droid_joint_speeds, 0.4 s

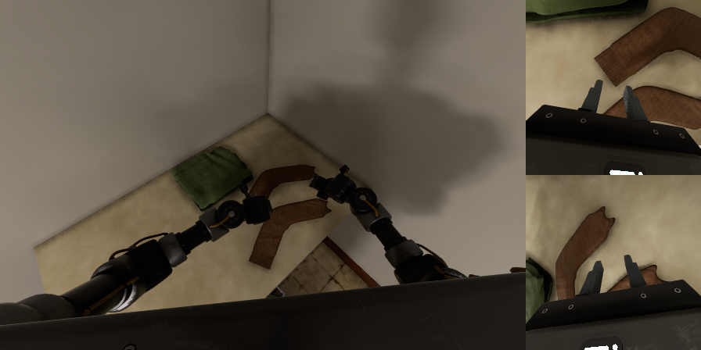R joints 11 21 -20 85 -21 -53 74, 574 -272 870, 57 5 -82, -38 -87 -32, 39. L joints 27 4 -63 81 -21 -80 95, 483 -4 871, 41 4 -91, 20 -98 5, 38. Torso joints 943. Base. Head -5 55. Camera 122 -7 1628, 57 -5 -82, -9 -100 0

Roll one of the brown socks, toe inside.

[0.27, -0.02, -0.04, -0.34, -0.29, 0.04, -0.18, 0.65, -0.10, -0.14, 0.37, -0.18, 0.10, -0.03, 0.07, 0.65, 0.000, 0.000, 0.000, 0.000, 0.00, 0.00]
